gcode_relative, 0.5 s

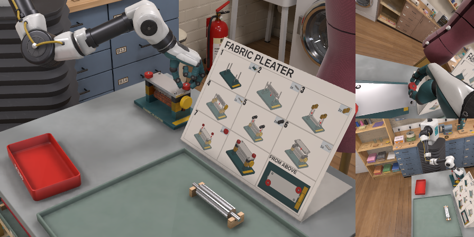R 529 -416 114, 0 0 -100, 99 13 0, 18, tips 15 31 124, 24 64 125, 6 64 125, -10 40 59, -21 40 53. Base. Camera 429 -1702 786, 5 85 -52, 100 -6 0

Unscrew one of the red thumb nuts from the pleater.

G91 G1 X0.1 Y0.8 Z3.3 A0.0 B0.3 C-42.1 S31.7
M100 (thumb) -0.8 -14.1 2.2
M100 (index) 1.2 11.8 1.2
M100 (middle) 0.0 10.1 1.5
M100 (ring) 0.2 0.2 3.9
M100 (little) 0.3 -0.9 3.1
